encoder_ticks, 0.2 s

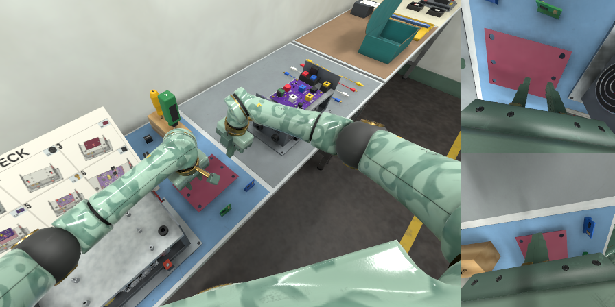R joints 59 20 -70 66 -145 90 73, 528 -119 69, 3 13 -99, -84 -53 -10, 0. L joints 43 8 -62 82 66 -108 -55, 453 15 64, 15 -4 -99, -52 84 -11, 32. Torso joints 417. Base. Camera 113 -18 645, 58 -14 -80, -24 -97 0
2715,2272,1246,2798,401,3074,2878,0,2540,2135,1346,2976,2803,815,1417,32,417,0,0,2048

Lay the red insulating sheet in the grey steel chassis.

2701,2251,1248,2753,400,3042,2871,0,2540,2135,1346,2976,2803,815,1417,32,417,0,0,2048
